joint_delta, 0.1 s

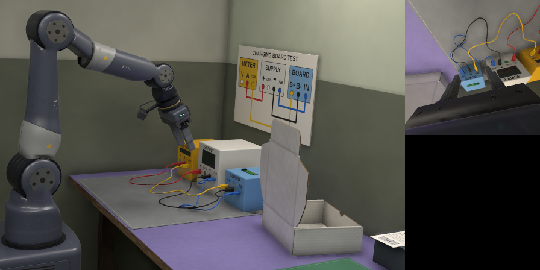R joints -7 11 94 -5 50 10, 511 43 998, 44 -1 -90, 0 100 -1, 60. Torso joints 394. Base. Camera -301 -1530 1369, 47 86 -19, 88 -47 6

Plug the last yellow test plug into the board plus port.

done
